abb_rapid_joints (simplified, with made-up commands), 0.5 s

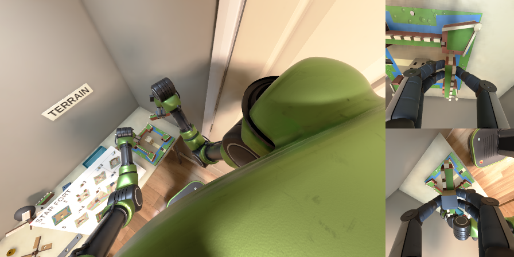R joints -5 13 127 -5 -98 -156, 536 -164 1160, 6 20 -98, -95 30 0, 19, tips 0 -18 145, 12 18 146, -12 18 146. L joints -19 22 66 -19 -51 -130, 647 25 894, 5 -21 -98, 95 32 -2, 13, tips 0 16 145, 12 -15 146, -12 -14 146. Torso joints 757. Base. Camera 86 -42 1745, 38 -31 -87, -62 -78 0
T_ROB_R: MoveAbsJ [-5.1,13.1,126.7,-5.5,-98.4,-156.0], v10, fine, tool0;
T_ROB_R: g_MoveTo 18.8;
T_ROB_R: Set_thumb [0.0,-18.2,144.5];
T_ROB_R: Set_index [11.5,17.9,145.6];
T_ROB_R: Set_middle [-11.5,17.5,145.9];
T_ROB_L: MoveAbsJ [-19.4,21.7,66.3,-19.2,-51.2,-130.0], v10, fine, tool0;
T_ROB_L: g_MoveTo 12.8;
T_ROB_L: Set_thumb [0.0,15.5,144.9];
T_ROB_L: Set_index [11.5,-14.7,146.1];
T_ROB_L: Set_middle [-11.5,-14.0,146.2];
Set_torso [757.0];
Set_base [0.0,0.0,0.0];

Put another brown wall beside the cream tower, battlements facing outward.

T_ROB_R: g_MoveTo 4.0;
T_ROB_R: Set_thumb [0.0,-6.4,140.0];
T_ROB_R: Set_index [11.5,8.3,142.4];
T_ROB_R: Set_middle [-11.5,6.7,142.0];
T_ROB_L: MoveAbsJ [-19.4,21.8,63.5,-20.3,-48.5,-128.6], v30, fine, tool0;
T_ROB_L: g_MoveTo 0.3;
T_ROB_L: Set_thumb [0.0,3.0,140.3];
T_ROB_L: Set_index [11.5,-4.3,142.3];
T_ROB_L: Set_middle [-11.5,-1.5,141.2];
